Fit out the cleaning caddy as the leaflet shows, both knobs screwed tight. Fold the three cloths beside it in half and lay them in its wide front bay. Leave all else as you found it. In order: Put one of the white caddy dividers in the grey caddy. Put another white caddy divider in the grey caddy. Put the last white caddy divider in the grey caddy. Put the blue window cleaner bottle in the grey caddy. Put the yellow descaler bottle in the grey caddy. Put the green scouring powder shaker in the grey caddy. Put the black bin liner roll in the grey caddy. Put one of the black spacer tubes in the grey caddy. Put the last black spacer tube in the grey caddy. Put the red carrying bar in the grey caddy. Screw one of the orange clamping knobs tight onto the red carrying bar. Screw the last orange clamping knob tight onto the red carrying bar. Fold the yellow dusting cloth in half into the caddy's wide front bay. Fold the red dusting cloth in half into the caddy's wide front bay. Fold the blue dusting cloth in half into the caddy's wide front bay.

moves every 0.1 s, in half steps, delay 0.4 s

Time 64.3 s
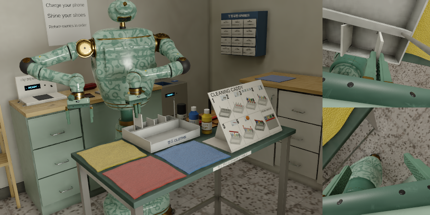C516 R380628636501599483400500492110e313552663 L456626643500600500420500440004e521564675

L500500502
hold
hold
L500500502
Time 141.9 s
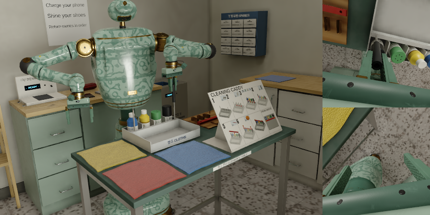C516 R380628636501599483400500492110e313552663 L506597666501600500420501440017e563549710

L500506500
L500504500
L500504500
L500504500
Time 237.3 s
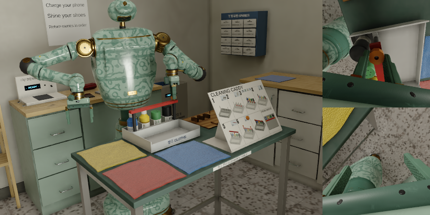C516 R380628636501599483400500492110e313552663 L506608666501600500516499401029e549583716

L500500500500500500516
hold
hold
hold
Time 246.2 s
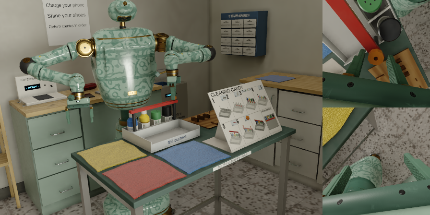C516 R380628636501599483400500492110e313552663 L506608666502600501511499599045e563552710

hold
L500500500500500500494
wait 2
L500498502500500500494
hold
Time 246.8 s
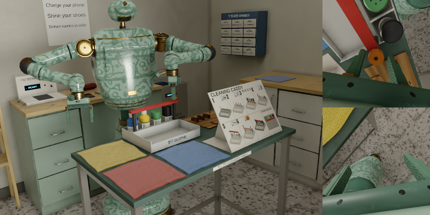C516 R380628636501599483400500492110e313552663 L506608666502600502505498600045e563551710

L500498500500500500494
hold
L498500500500500500494
hold
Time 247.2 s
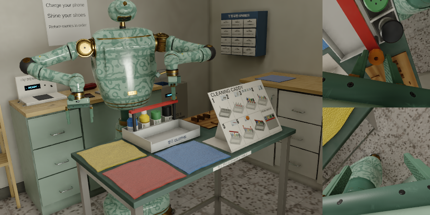C516 R380628636501599483400500492110e313552663 L506608666502600502505498600033e563551710

hold
hold
L500500502
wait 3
L500500500500518500500
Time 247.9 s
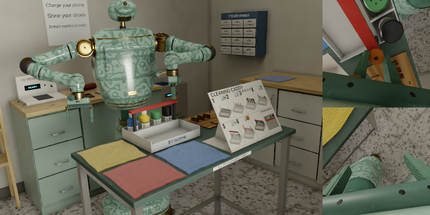C516 R380628636501599483400500492110e313552663 L506608666502600502505498600029e563551710

L500500500500550500500
L500500500502572500500
L500500500502582500500
L500500500502582500500
L500500500502582500500
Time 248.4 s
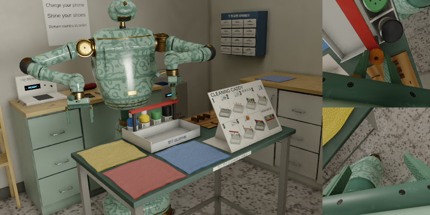C516 R380628636501599483400500492110e313552663 L506608666502600502510498600029e563552710

L500498500502580498500
L500498500504582497500
L500498500504580497500
L500498502502582498500
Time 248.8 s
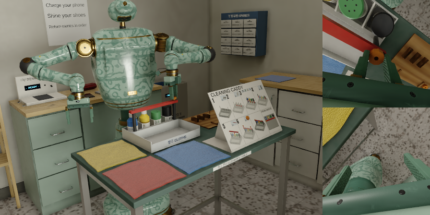C516 R380628636501599483400500492110e313552663 L506608666502600500561499579029e562554711

L500498502502582498500
L500498502502582498500
L500498500502582498500
L500498500502582498500
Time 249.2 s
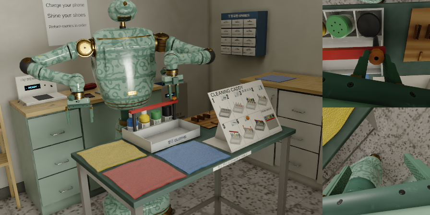C516 R380628636501599483400500492110e313552663 L506608666502600500595498531029e562557711

L500498500502580498500
L500498500502582498500
L500498502502582498500
L500498502502582498500
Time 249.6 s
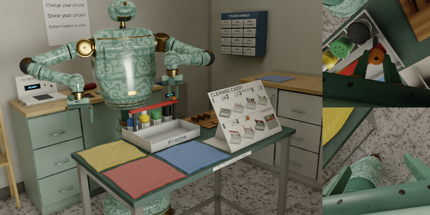C516 R380628636501599483400500492110e313552663 L506608666501600499596499472029e561560712

L500498502502580498500
L500498502502580498500
L500498502502576500500
L500498502502564500500
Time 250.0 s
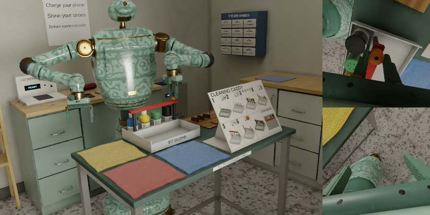C516 R380628636501599483400500492110e313552663 L506608666501600499563498423029e560563713

L500498502502536500500
hold
hold
L500500500500500500516
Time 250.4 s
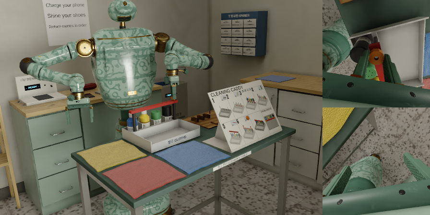C516 R380628636501599483400500492110e313552663 L506608666500600498511498401029e560566714

hold
hold
hold
hold
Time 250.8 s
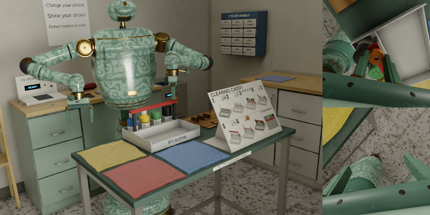C516 R380628636501599483400500492110e313552663 L506608666500600498495498400029e559566714

L500498502502500500500
hold
L500500502504500497500
hold
hold
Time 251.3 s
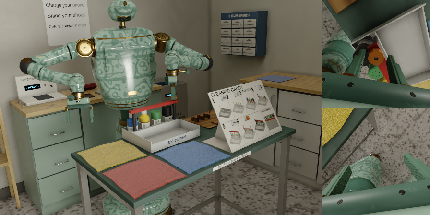C516 R380628636501599483400500492110e313552663 L506608666500600498495498400045e559567714

hold
L500498500498474500500
L500498500498426500500
L500498500498390500500
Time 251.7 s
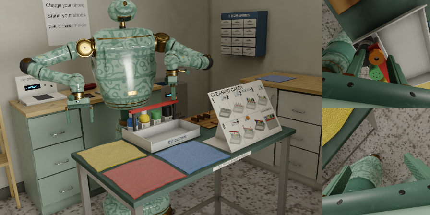C516 R380628636501599483400500492110e313552663 L506608666501600500495500400045e559566713

L500500502498378500500
L500500502498376500500
L500498500498376500500
L500498500498378500500
